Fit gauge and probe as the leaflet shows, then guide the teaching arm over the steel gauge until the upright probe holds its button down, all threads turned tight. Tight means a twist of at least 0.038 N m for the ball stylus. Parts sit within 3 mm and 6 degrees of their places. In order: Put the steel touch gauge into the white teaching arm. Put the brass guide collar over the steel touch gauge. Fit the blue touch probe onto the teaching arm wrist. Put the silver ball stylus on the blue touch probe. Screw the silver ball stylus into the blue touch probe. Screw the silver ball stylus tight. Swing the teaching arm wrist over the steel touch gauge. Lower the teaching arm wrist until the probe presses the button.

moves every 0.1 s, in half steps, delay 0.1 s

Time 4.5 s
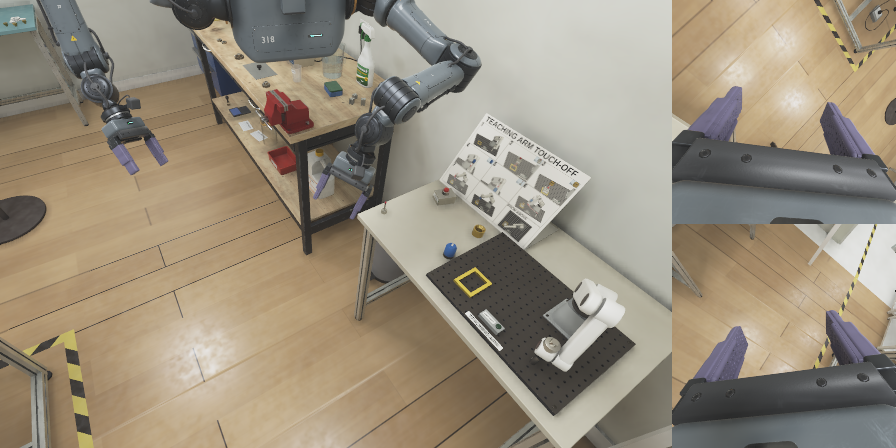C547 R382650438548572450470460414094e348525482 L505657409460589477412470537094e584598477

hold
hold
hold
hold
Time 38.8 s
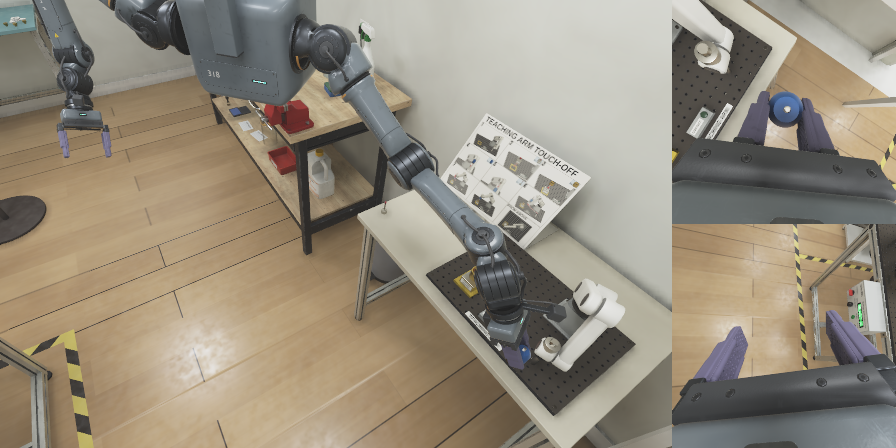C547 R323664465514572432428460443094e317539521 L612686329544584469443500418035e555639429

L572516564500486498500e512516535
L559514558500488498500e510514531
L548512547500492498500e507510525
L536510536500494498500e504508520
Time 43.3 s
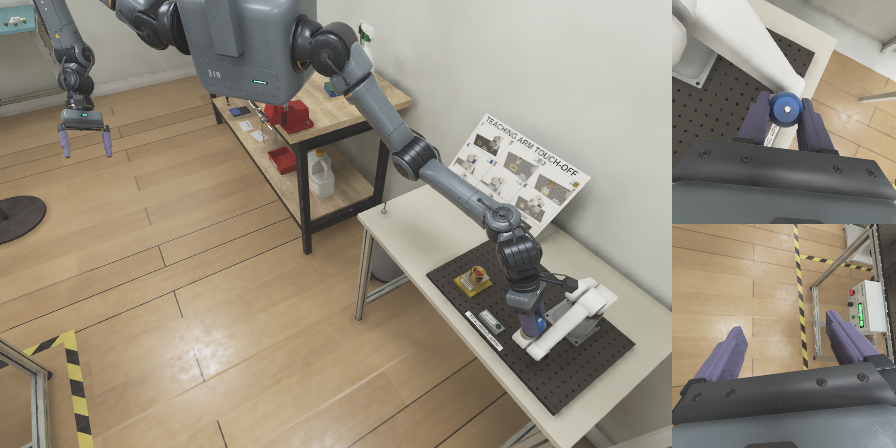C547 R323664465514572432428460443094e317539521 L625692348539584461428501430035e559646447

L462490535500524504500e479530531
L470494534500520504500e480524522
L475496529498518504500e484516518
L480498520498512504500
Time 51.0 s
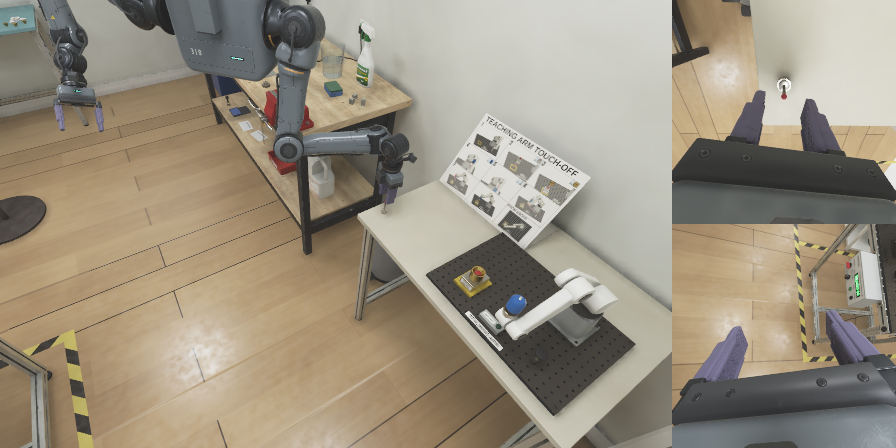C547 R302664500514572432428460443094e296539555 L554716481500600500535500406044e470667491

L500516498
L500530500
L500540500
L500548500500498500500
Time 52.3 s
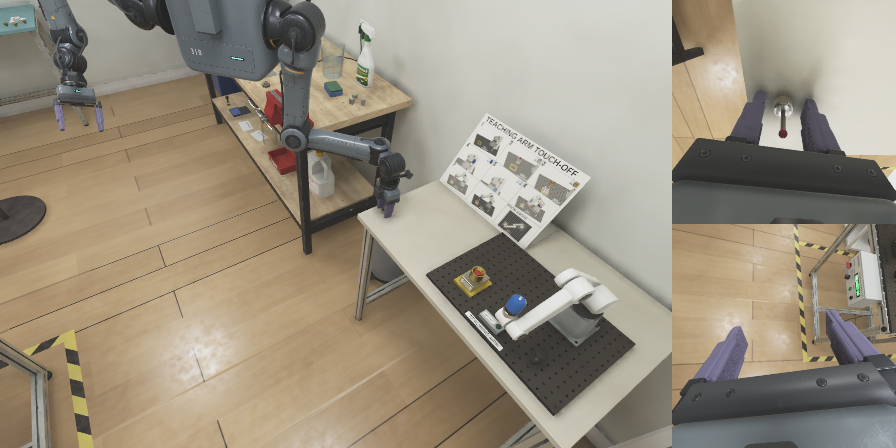C547 R302664500514572432428460443094e296539555 L554734481500600500536500407044e474669509

hold
hold
hold
hold
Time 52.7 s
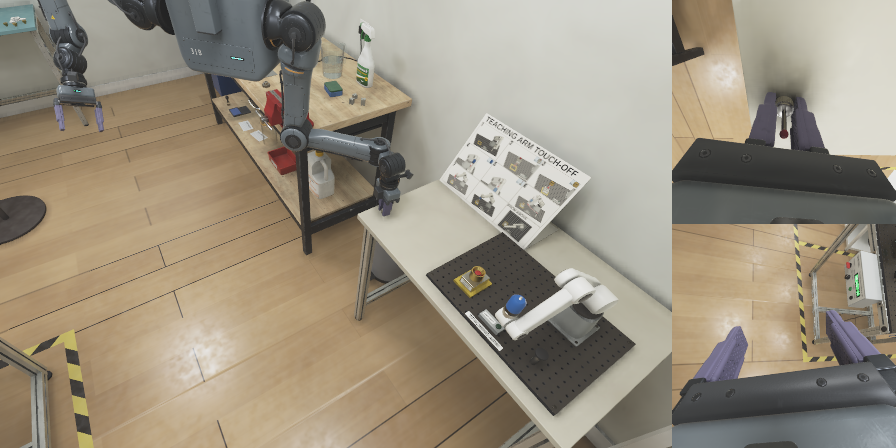C547 R302664500514572432428460443094e296539555 L554734481500600500536500407021e474669509

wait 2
L500490500
L500480500
L500468498
L500458498500502500500
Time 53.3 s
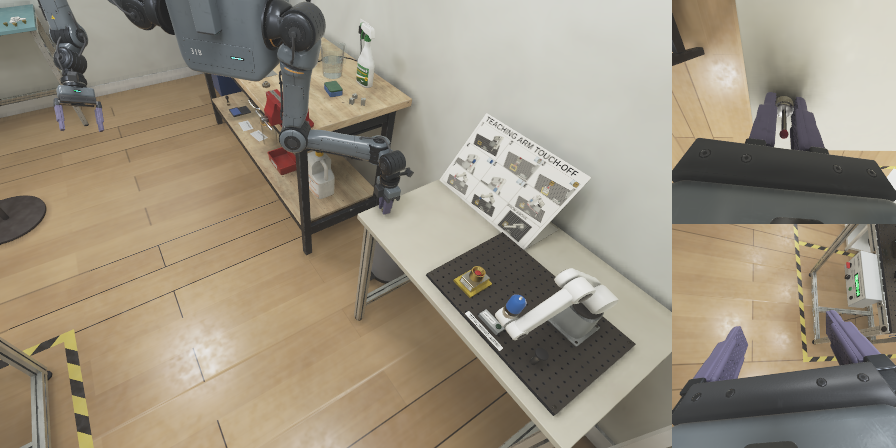C547 R302664500514572432428460443094e296539555 L554730481500600500536500407021e473669505

L500464498
L500476500500500500500
hold
hold
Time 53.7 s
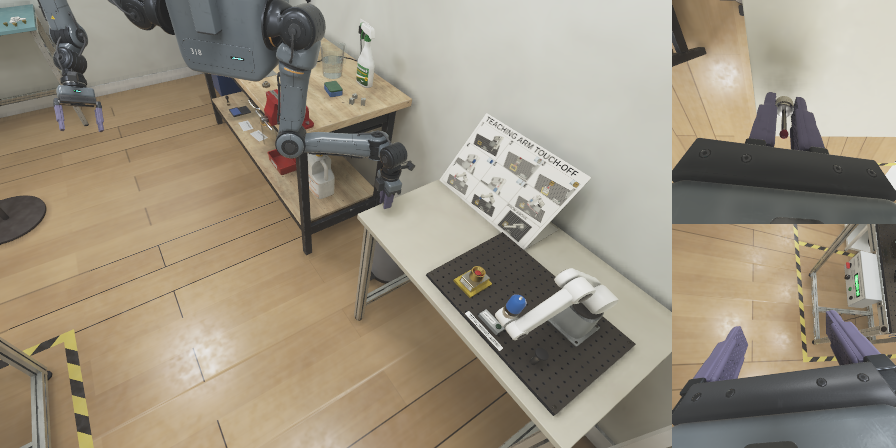C547 R302664500514572432428460443094e296539555 L554724481500600500536500407021e471668498

L500500500
hold
B501501500
B506507500
B515517500
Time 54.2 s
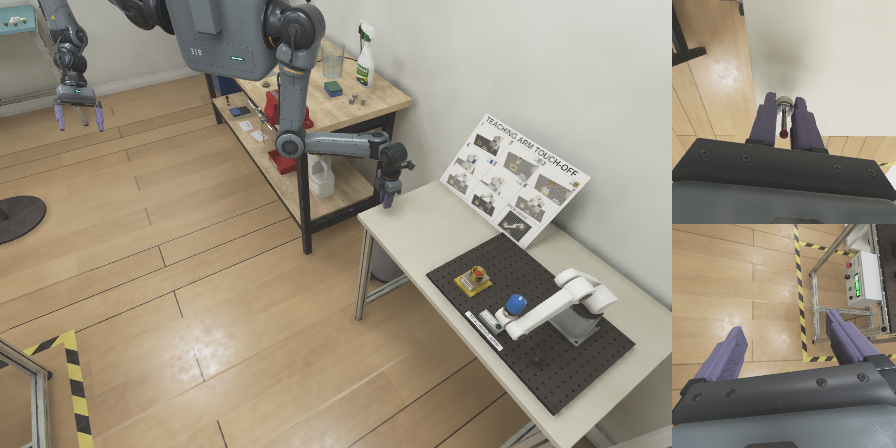C547 R302664500514572432428460443094e297539554 L554724481500600500536500407021e472668497

B524527500
L505496491 B532535499
B536540499
B536541500
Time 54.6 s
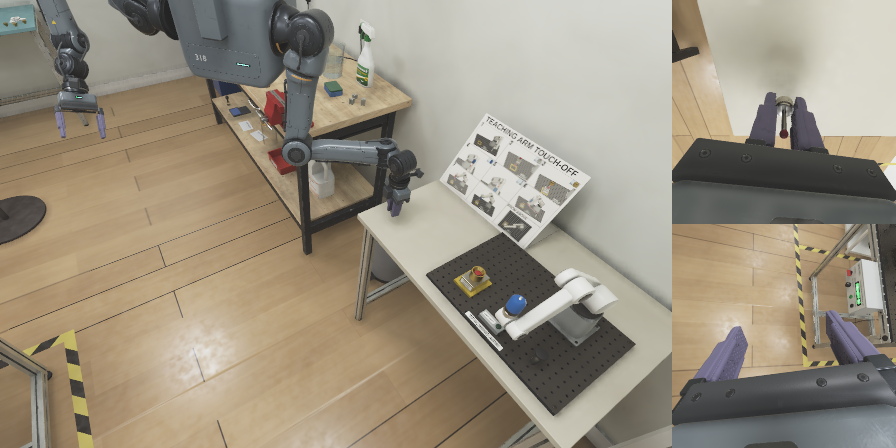C547 R311664485514572432428460443094e307539537 L563724465500600500535500406021e482668480

B533538500
B527531500
B519521500
B509510500
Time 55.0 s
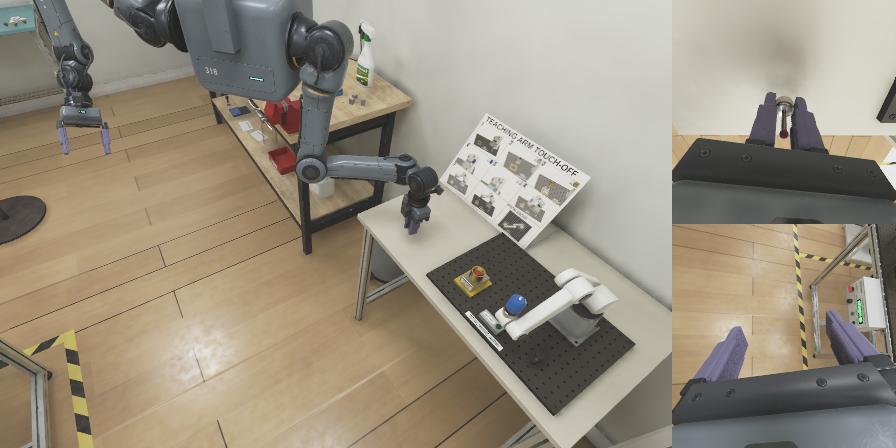C547 R322664466514572432428460443094e316539521 L574724447500600500535500406021e492668464

hold
hold
hold
hold
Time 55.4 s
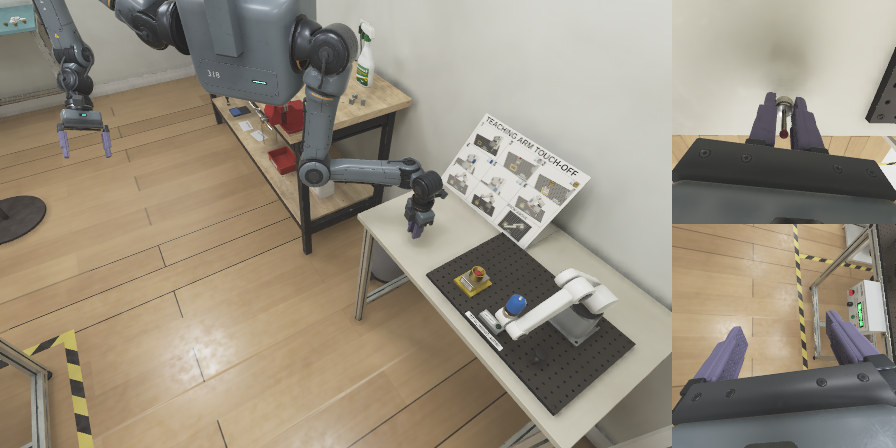C547 R322664466514572432428460443094e317539521 L574724446500600500535500407021e492668463

hold
hold
hold
hold
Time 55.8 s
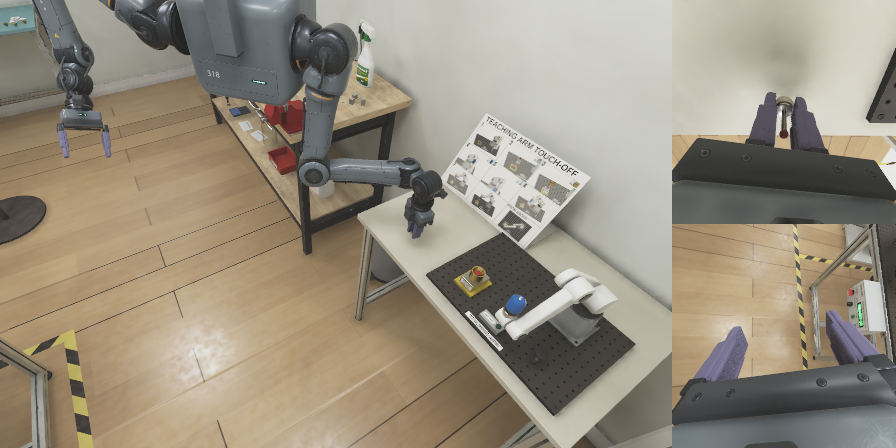C547 R322664465514572432428460443094e317539521 L574724446500600500535500406021e492668463

Le505500489
hold
L502492498498500498500e504498481
L504476498497500492500e495496476
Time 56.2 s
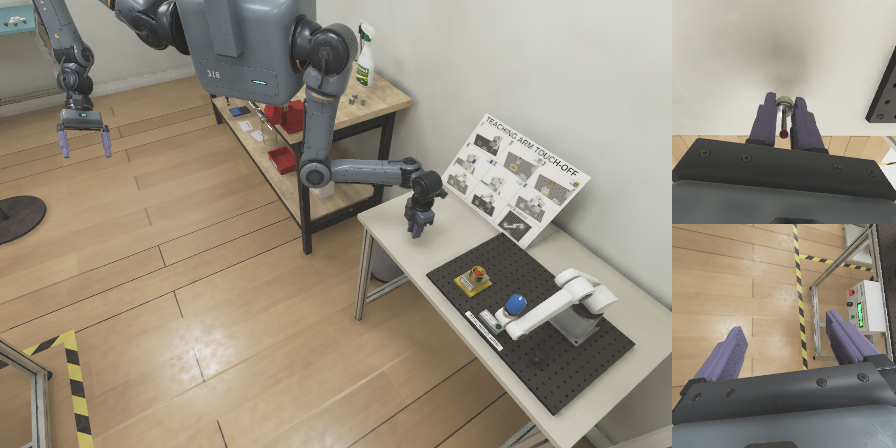C547 R322664465514572432428460443094e317539521 L575723446501600499535499406021e493668461

L513460488490494485500e484496484
L525450473481484474500e475496511
L531442454477468470500e483500526
L533438438474446481500e498504520
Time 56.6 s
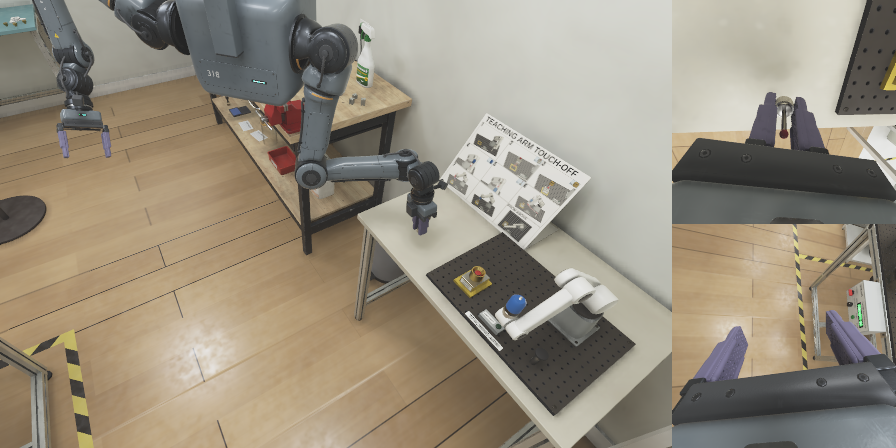C547 R322664465514572432428460443094e317539521 L580711438521597488550478416021e489668462

L536438426471432491500
L535442422472428497500
L533450432472426501500
L529458440470424505500
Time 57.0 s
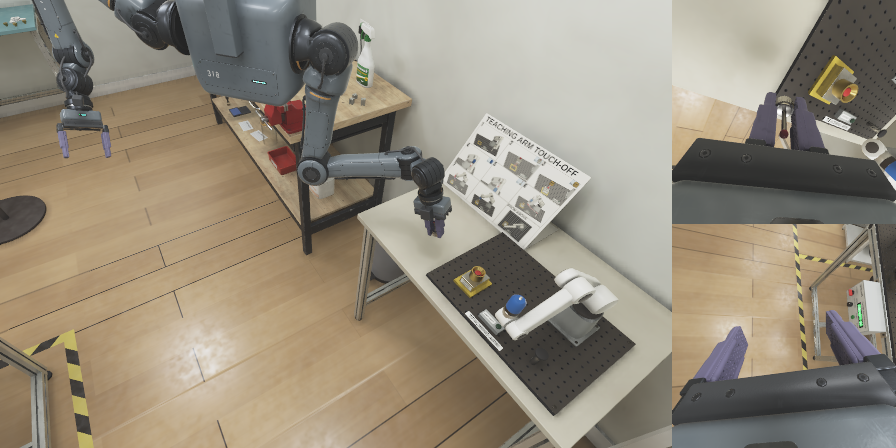C547 R322664465514572432428460443094e317539521 L588699422531593482586464463021e494669467

L526464445471422509500
L524470449471422513500
L523474453469420514500
L523474453469420514500
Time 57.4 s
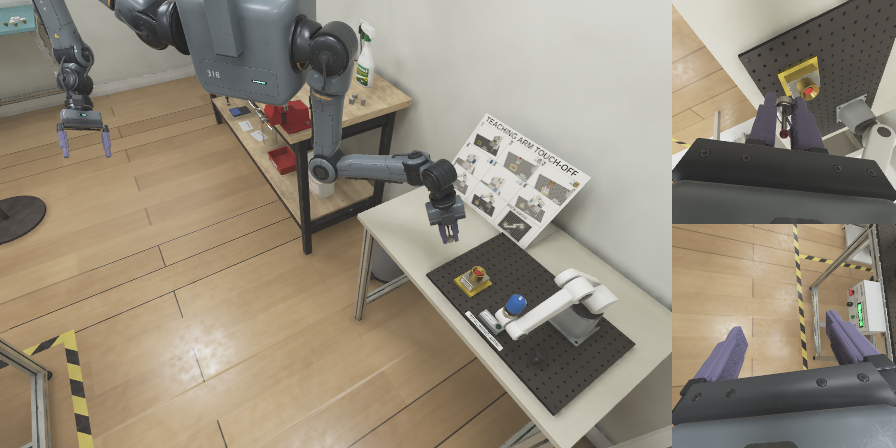C547 R322664465514572432428460443094e317539521 L593692411534592481592472528021e504670469

L523474453470420516500
L523474451470420516500
L523476453470420516500
L523478457472422515500
